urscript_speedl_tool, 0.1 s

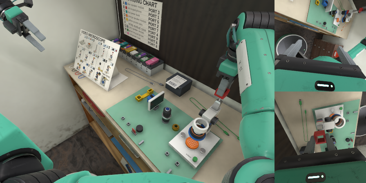R 290 350 379, 2 100 0, -76 1 -65, 32. L -384 245 552, 61 76 -22, 57 -62 -54, 110. Camera 651, -2 68 73, 100 3 0

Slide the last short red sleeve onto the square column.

speedl(in_tool([0.022, 0.008, 0.060, 0.00, -0.12, 0.00]), a=5) # right
rq_move(253) # right
speedl(in_tool([0.000, -0.003, -0.002, 0.00, 0.00, 0.00]), a=5) # left
rq_move(0) # left
